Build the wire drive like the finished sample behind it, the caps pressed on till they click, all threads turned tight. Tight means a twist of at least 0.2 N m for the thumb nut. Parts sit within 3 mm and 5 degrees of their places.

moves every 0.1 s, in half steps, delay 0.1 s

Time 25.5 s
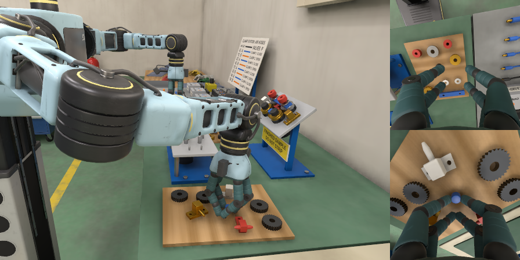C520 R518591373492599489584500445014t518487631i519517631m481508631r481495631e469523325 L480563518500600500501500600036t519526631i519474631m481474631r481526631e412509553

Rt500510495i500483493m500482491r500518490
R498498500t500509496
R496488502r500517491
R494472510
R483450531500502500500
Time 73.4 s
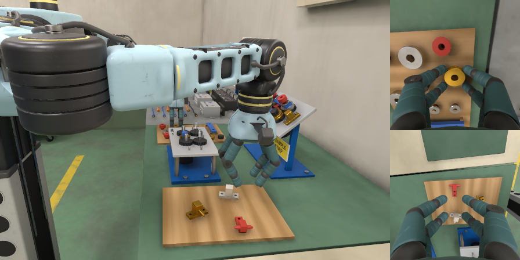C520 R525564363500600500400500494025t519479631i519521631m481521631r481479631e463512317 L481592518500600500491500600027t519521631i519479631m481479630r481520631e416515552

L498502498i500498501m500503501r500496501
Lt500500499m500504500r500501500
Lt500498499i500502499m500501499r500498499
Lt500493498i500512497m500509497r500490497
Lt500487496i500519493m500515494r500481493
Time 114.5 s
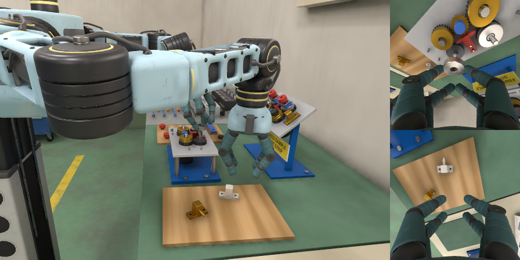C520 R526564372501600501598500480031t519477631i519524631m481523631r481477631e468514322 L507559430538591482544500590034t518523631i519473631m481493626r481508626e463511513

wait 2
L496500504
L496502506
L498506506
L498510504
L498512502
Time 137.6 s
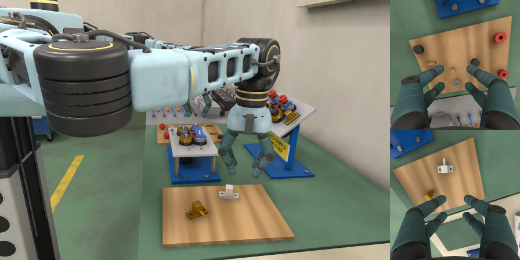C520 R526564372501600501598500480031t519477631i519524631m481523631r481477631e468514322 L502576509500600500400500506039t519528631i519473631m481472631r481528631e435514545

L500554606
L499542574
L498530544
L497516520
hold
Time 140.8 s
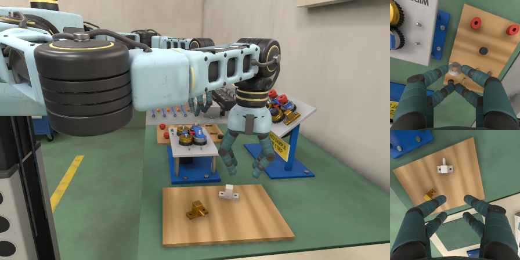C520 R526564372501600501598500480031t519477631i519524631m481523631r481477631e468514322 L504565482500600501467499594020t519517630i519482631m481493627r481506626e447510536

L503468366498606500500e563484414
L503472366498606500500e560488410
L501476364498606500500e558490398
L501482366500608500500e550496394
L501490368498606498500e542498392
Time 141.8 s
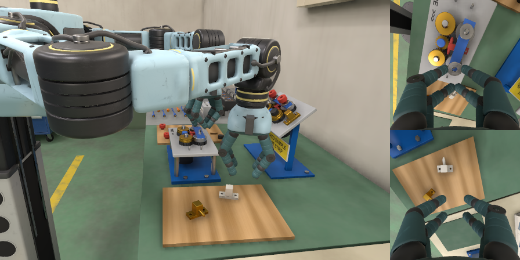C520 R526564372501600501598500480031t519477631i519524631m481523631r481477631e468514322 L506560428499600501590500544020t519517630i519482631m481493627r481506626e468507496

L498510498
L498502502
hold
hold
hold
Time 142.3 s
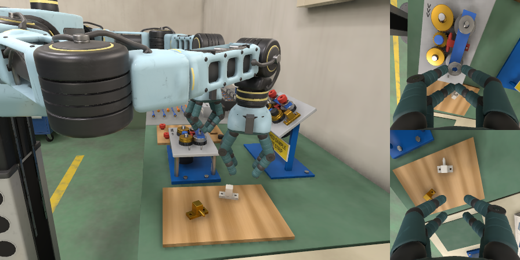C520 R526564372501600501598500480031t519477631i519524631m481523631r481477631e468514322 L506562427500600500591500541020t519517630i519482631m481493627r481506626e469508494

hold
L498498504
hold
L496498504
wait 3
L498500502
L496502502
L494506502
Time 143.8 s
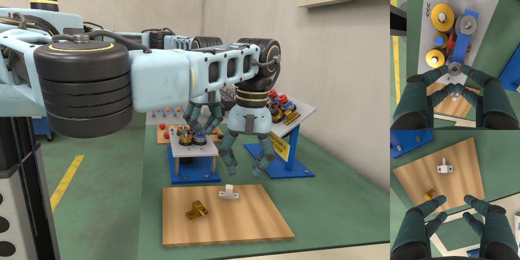C520 R526564372501600501598500480031t519477631i519524631m481523631r481477631e468514322 L506564428500600500591500541020t519517630i519482631m481493627r481506626e468509495

L498510502
L498510502
L496510502
L496510502
L496510502
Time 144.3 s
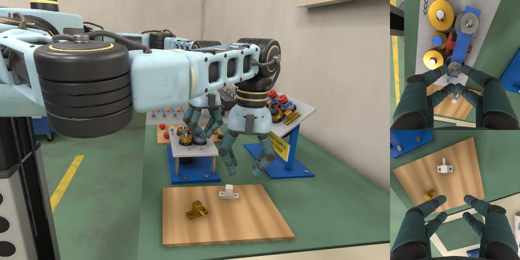C520 R526564372501600501598500480031t519477631i519524631m481523631r481477631e468514322 L506567428500600500591500541020t519517630i519482631m481493627r481506626e468511495

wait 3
L498502502
L498500502t500493498i500513496m500503499r500498499
L500498502t500498500i500504499m500501500r500499500
Lt500501500i500499500m500499500r500501500
Lt500503500i500497500m500497500r500503500
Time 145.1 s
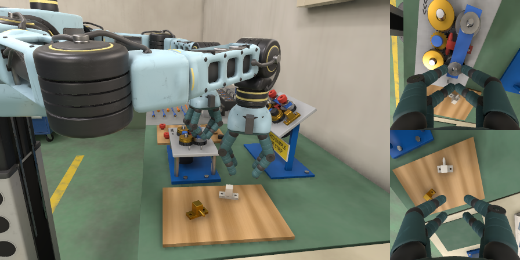C520 R526564372501600501598500480031t519477631i519524631m481523631r481477631e468514322 L506567428500600500591500541021t519518630i519481631m481493627r481507627e468511495

Lt500505499i500495499m500495500r500505500
Lt500509500i500492500m500487503r500513503
Lt500506500i500492500m500486503r500515503
Li500496500m500487503r500513503
L496498502i500499500r500509502
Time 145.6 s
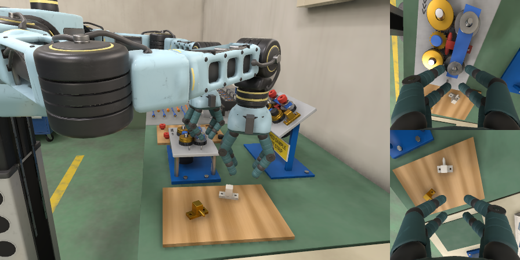C520 R526564372501600501598500480031t519477631i519524631m481523631r481477631e468514322 L506567428500600500591500541037t519526630i519473631m481481629r481519629e468511495

L496484504i500501500m500495501
L494468508500494500500t500501501i500500501m500496501r500504501
L485450527500472500500
L474442551500446500500e490472552
L461454581500414500500e481474581
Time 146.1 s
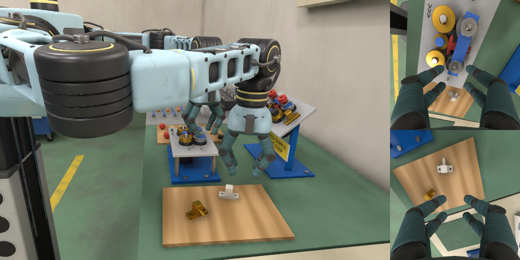C520 R526564372501600501598500480031t519477631i519524631m481523631r481477631e468514322 L505562430500600500587500549039t519527631i519472631m481473631r481527631e468508499

L452474600500390502500
L445496612500376502500
L443514616500372502500
L441528618500370502500
L441536618500370504500e430516603
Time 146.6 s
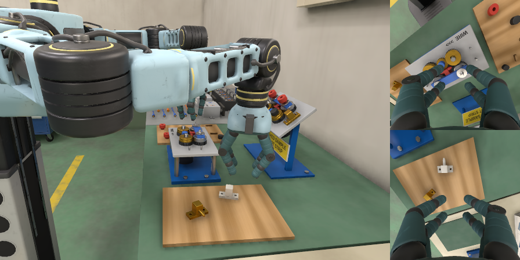C520 R526564372501600501598500480031t519477631i519524631m481523631r481477631e468514322 L495559452501600499521500598039t519527631i519472632m481473631r481527631e458508523

L441544616500372504500e420514597
L443552614502374504500
L444562612502374502500
L446570610502378502500
L450576598500390502500
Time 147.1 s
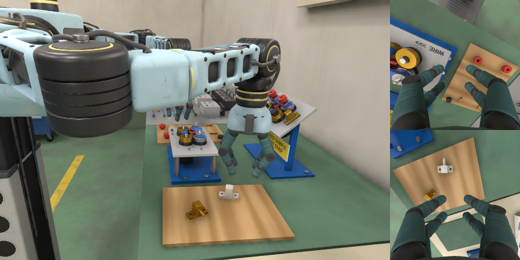C520 R526564372501600501598500480031t519477631i519524631m481523631r481477631e468514322 L484568474500600500438500579039t519527631i519472632m481473631r481527631e443511540

L457576584500408502500
L470566557502436502500
L483550531502464500500
L492530512502484500500
hold
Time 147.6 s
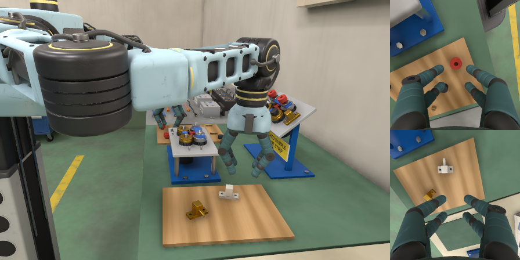C520 R526564373501600501598500480031t519477631i519524631m481523631r481477631e468514322 L476584491500600500403500525039t519527631i519472632m481473631r481527631e427516549

hold
hold
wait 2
L500498498
hold
hold
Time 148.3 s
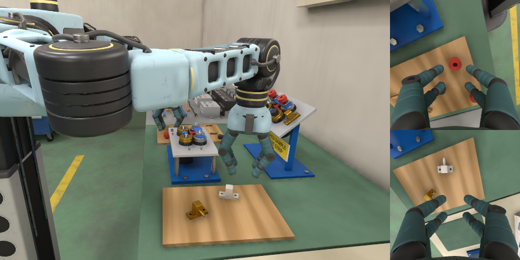C520 R526564372501600501598500480031t519477631i519524631m481523631r481477631e468514322 L475585491499600500403499524039t519527631i519472632m481473631r481527631e427517549

hold
L496510498
L496520498
L496526498
L496526500t500493500i500507500m500506500r500494500e504502498
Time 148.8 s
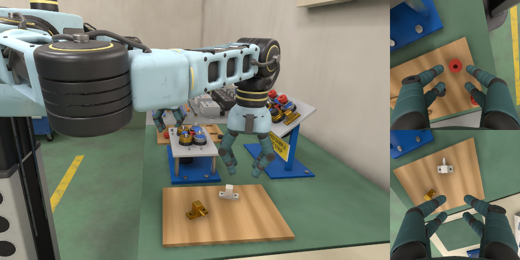C520 R526564372501600501598500480031t519477631i519524631m481523631r481477631e468514322 L475587491499600500403499524039t519527631i519472632m481473631r481527631e427517549

L496518500t500487500i500513500m500512500r500488500
L498508500500500498500t500487500i500513500m500512500r500488500
Lt500494499i500507499m500510500r500489500
Lt499500499i500501499m500505500r500495500
Lt499495498i500507497m500502499r500498499
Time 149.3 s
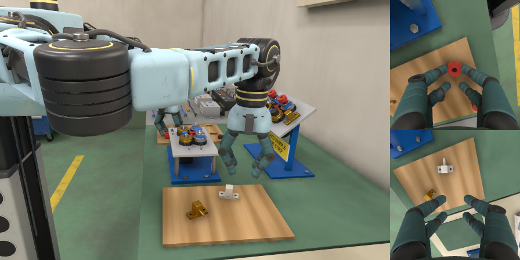C520 R526564372501600501598500480031t519477631i519524631m481523631r481477631e468514322 L475590491500600500403500524022t519518632i519480632m481486631r481514631e428517548

Lt500491498i500514496m500507497r500494497
Lt500487496i500519493m500512494r500488494
L498498500t500486495i500521492m500513494r500487494
L498488500t500487495r500491496
L498472498500496500500m500506497
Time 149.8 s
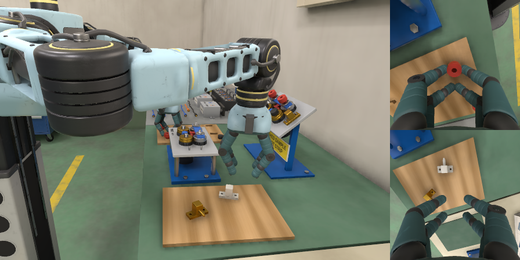C520 R526564372501600501598500480031t519477631i519524631m481523631r481477631e468514322 L475590491500600500403500524019t518516631i519481632m481494627r481506627e428518548

L504444488500484500500
L511418474500466500500
L522402453500440500500
L531400435500416500500e565470469
L539410419498396500500
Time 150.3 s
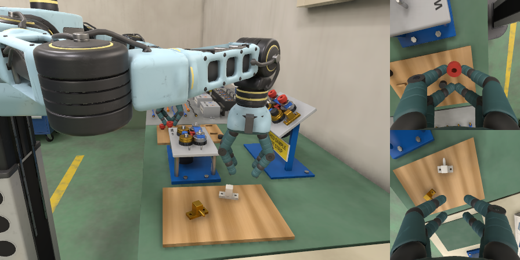C520 R526564373501600501598499480031t519477631i519524631m481523631r481477631e468514322 L479573484500600500400500492019t518516631i519481632m481494627r481506627e434513546

L544422412500386500500
L544436408500382500500
L544446408500380500500
L544458408498378500500e571482423
L542468410498380498500e565480421
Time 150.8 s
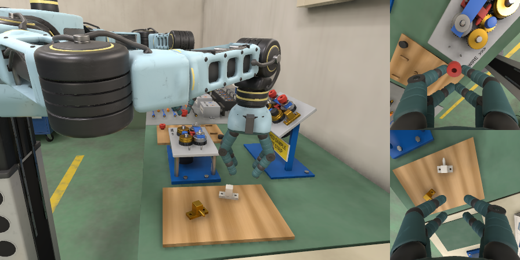C520 R526564372501600501598500480031t519477631i519524631m481523631r481477631e468514322 L488560466499600500436500423019t518516631i519481632m481494627r481506627e449509534

L539480418498390498500
L533494427500404498500
L524508449500430498500
L513516469500456498500
L504514488498480498500
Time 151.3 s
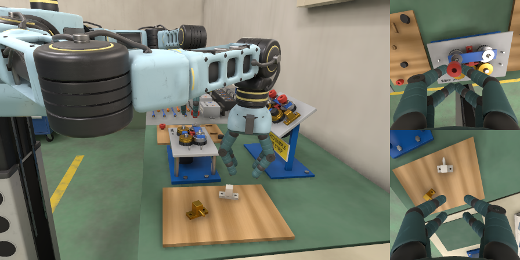C520 R526564372501600501598500480031t519477631i519524631m481523631r481477631e468514322 L496557450499600501504501400019t518516631i519481632m481494627r481506627e461507519

L500508498498492498500
L498502502i499521492
Li499521492
Li499521492
Li499521492
Li498521492
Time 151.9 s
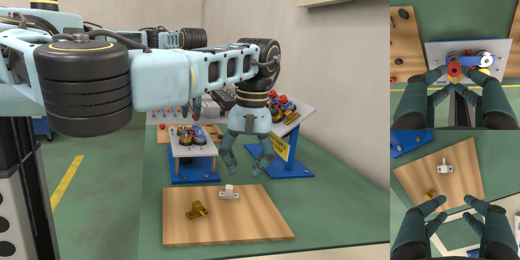C520 R526564372501600501598500480031t519477631i519524631m481523631r481477631e468514322 L496559449500600500510500400019t518516631i519481632m481494627r481506627e461508517

L498498504i498521492
Li498521492
L496500504i498521492
Li498521492
Li498521492
L498498502i498521492
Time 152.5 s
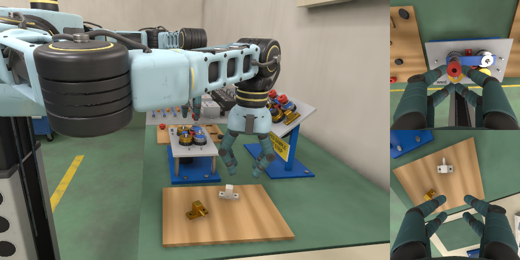C520 R526564372501600501598500480031t519477631i519524631m481523631r481477631e468514322 L496559449500600500510500400019t518516631i519481632m481494627r481506627e461508518

Li498521492
L498500502i498521492
L500504500i498521492
L500506500i498521492
L500508500i498521492
L498508502i498521492
L496510502i498521492
L496510502i498521492
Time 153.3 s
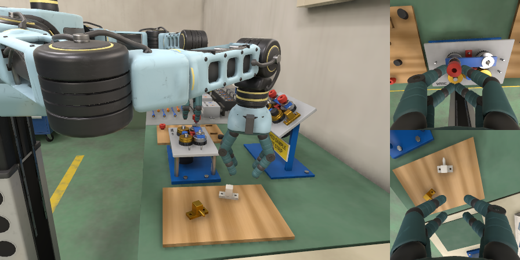C520 R526564372501600501598500480031t519477631i519524631m481523631r481477631e468514322 L497561449500600500510500400019t518516631i519481632m481494627r481506627e461509517

L498510502i498521492
L498506502i497521492
L498504502i497521492
Li497521492
Li497521492
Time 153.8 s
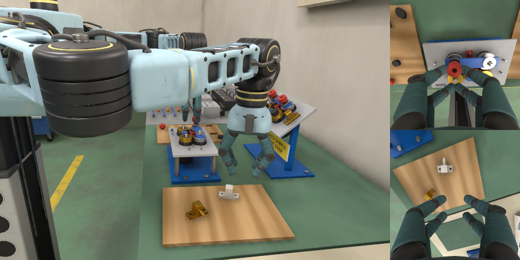C520 R526564372501600501598500480031t519477631i519524631m481523631r481477631e468514322 L496562449500600500510500400019t519516631i519481632m481494627r481506627e461509517

Li497521492
Li497521492
L498502504500512500500t500483493i497528487m500513493r500487493
L498502506500530500500t500480491i497532484m500516491r500484491
L498502512500562500500i497532484m500517491r500484491
L499502516500594500500i497532483e496496510
L503502520500618502500i497532483e494496512
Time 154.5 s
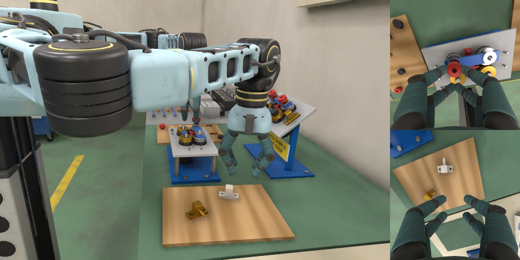C520 R526564372501600501598500480031t519477631i519524631m481523631r481477631e468514322 L496562450501600500486500401019t519516631i519481632m481495627r481505627e461509518

L507502520500630502500i497532483e494498512
L509502518498634502500i497532483e496502508
L513502517498634500500i497532483m500516490e498502504
L516502513500636500500i497532483e500502500
L518502509500636500500i497532484e504502492
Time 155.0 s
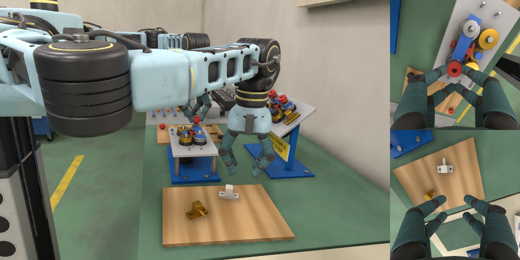C520 R526564372501600501598500480031t519477631i519524631m481523631r481477631e468514322 L499562454500600499406499465019t519516631i519482631m481495627r481506627e460509520

L518502505500636500500i497532484e506504488
L518502501500634500500i497532484e506502488
L516502495500634500500i497532483r500484490e509500484
L514502491500634498500i497532483e511500478
L512502488500636500500i497532484e511500478
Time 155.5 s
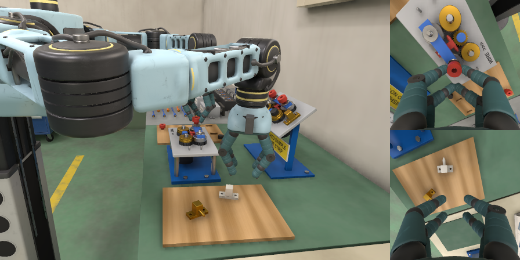C520 R526564372501600501598500480031t519477631i519524631m481523631r481477631e468514322 L504562453499600499421500562018t519516631i519482631m481495627r481506627e461509518

L511502486500636500500i497532484e511502478
L507502482500636500500i497532484e511500478
L503502482500636498500i497532484
L499502482500636498500i497532484
L493502482500636498500i497532484
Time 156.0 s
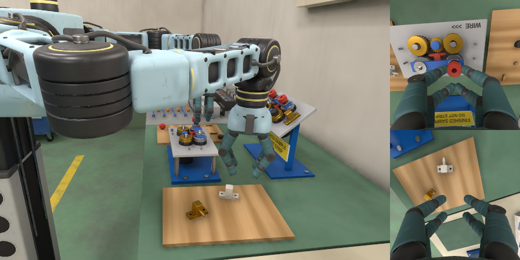C520 R526564372501600501598500480031t519477631i519524631m481523631r481477631e468514322 L506562450499600500502500600019t519516631i519481631m481495627r481505627e463509514

L491502484500634500500i497532484
L487502483500634500500i497532484e504498490
L482502487498634500500i496532484e502496494
L480500491498636500500i496532484e500496500
L478502495498636500500i496532484e500500502
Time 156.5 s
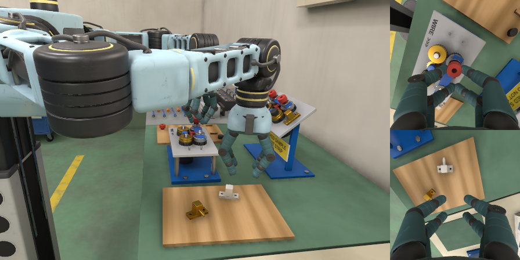C520 R526564372501600501598500480031t519477631i519524631m481523631r481477631e468514322 L503562446499600500591501541019t519516631i519481631m481495627r481505627e464509512

L476502499500636498500i496532484
L476502503500634498500i496532484
L478502507500634500500i496532484
L480502509500620500500i496532484
L486500509498596500500i496532484e496498512
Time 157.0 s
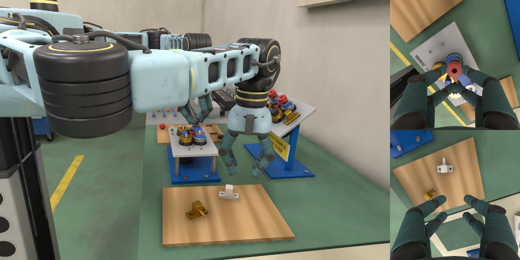C520 R526564372501600501598500480031t519477631i519524631m481523631r481477631e468514322 L499562446500600501588500452019t519516631i519481631m481495627r481505627e463509513

L490500508498564500500t500490497i498517494m500508496r500492496
Lt499500500i500499500m500501500r500501500
L496502504500512500500t500502500i500498500m500498500r500502500
Lt500504500i500496500m500496500r500504500
Lt500504500i500496500m500495500r500504500
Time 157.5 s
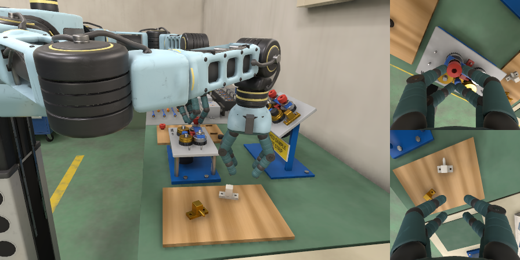C520 R526564372501600501598500480031t519477631i519524631m481523631r481477631e468514322 L498562447500600500565500424023t518518631i519479632m481493628r481508628e463509515

Lr500503500
Li500500499m500492502r500507502
Li500502499m500491502r500508502
L500498500500488500500t500503500i500499500m500488503r500512503
L502498498500466500500i500498500m500490502
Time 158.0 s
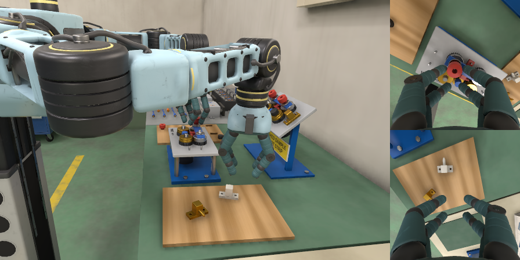C520 R526564372501600501598500480031t519477631i519524631m481523631r481477631e468514322 L498563447500600500566500425029t518522631i519477631m481482630r481518630e463509515

L506498494500432500500r500507501
L510498492500398500500
L514496495500374500500t500501500e507498486
L518496497500362500500e507496486
L518496501500360500500e504496490
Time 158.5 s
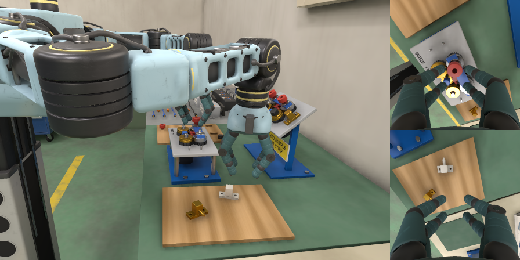C520 R526564372501600501598500480031t519477631i519524631m481523631r481477631e468514322 L501562445500600500599500490034t518525631i519475631m481476631r481524631e464509512

L518498505500358500500e502500492
L518498511500358500500e502500498
L515500517500358500500e500500502
L511500520500358500500e498500506
L507500522500358500500e496500510
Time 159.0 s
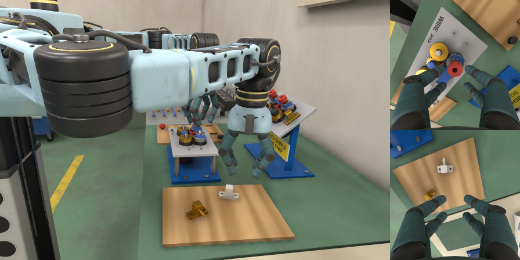C520 R526564372501600501598500480031t519477631i519524631m481523631r481477631e468514322 L505562447499600500555500583034t518525631i519475631m481476631r481525631e464509512

L503498522500358500500
L499498524500358500500
L495498524500358500500
L489500524500358500500e493500518
L485500519500358500500e491496518
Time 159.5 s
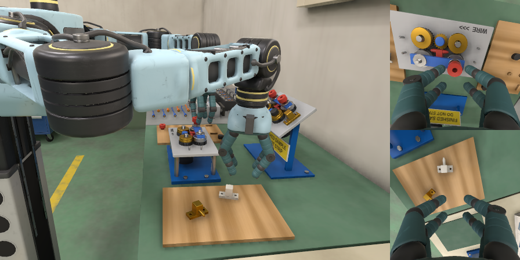C520 R526564372501600501598500480031t519477631i519524631m481523631r481477631e468514322 L505562452500600500452500588034t518525631i519475631m481476631r481525631e462509516

L481500517502358500500
L479498513500358500500
L476498509500358500500
L476498505500358500500e496500510
L476500499500360502500e496498508
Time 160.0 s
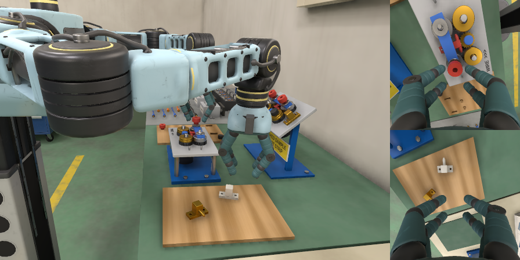C520 R526564372501600501598500480031t519477631i519524631m481523631r481477631e468514322 L501562454500600500400500509034t518525631i519475631m481476631r481525631e460509519

L476500495500358502500e498498504
L478500489500358500500e500498498
L481498485500358500500t500497499i500504499m500503500r500498500e504500494
L485498481500360500500t500491497i500513496m500512497r500488497e506500490
L489498484500372500500t500496499i500505499m500504499r500496499e506500488
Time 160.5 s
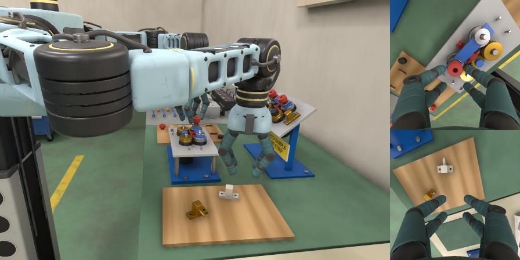C520 R526564372501600501598500480031t519477631i519524631m481523631r481477631e468514322 L497562452500600500445500416031t518524631i519477631m481477631r481524631e460509520

L493500486500396500500t500491498i500513496m500513496r500487496
L494500490500430500500t500486495i500522491m500519492r500481492
L496500496500464500500t500483494i500525489m500522490r500478490
Lt500482493i500526488m500518491r500482492
Li500526488m500512494
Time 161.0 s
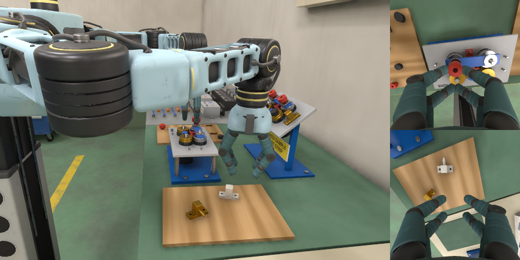C520 R526564372501600501598500480031t519477631i519524631m481523631r481477631e468514322 L496562450500600500503500400019t518518629i519483630m481495625r481506625e461509518

L496498502500500500500r500488495
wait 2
L498498506500522500500
L498498510500550500500
L499498516500588500500
L503500520498616500500e496500510
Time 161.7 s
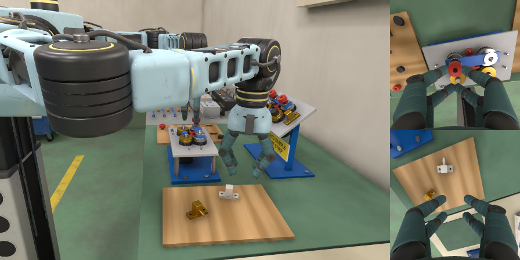C520 R526564372501600501598500480031t519477631i519524631m481523631r481477631e468514322 L496562450499600500492500400019t518518629i519483630m481494626r481505626e461509518

L507500520498634500500e496498510
L511500518498640500500e496498506
L515500515500642500500e500500502
L518500511500642500500e502500496
L520498507500642498500e504500492
